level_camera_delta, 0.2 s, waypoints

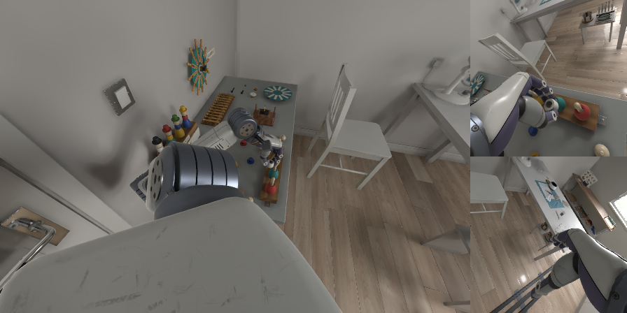R 517 195 174, 0 100 0, 94 0 33, 96, tips 15 -12 123, 21 106 124, 4 106 125, -13 107 122, -28 104 102. L 133 510 425, 7 99 -13, -88 0 -47, 19, tips 15 -28 124, 24 -62 125, 6 -63 126, -10 -41 57, -22 -41 51. Base. Head 71 48. Camera 1435, 0 75 67, 100 0 0

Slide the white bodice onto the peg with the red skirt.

R500500500 L508499462499519500485t501482495i499508498m500509497r500499499l501500500 B500500500
